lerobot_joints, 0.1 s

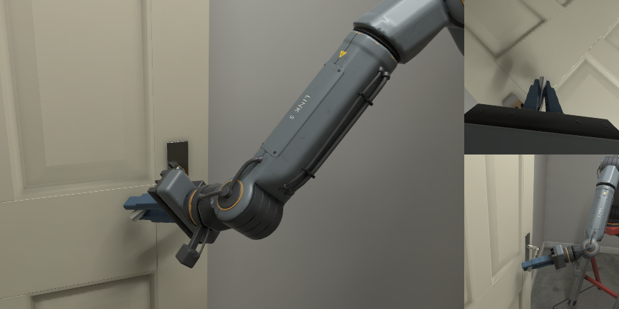R joints -27 44 97 -103 58 17, 822 138 971, 80 -52 -29, 50 33 80, 16. Torso joints 600. Camera 520 936 1330, 16 -94 -29, -99 -17 2
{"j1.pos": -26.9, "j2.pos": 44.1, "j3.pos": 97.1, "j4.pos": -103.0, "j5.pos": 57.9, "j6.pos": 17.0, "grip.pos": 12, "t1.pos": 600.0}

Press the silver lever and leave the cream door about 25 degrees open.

{"j1.pos": -30.6, "j2.pos": 45.3, "j3.pos": 96.5, "j4.pos": -102.5, "j5.pos": 63.3, "j6.pos": 26.5, "grip.pos": 0, "t1.pos": 599.9}
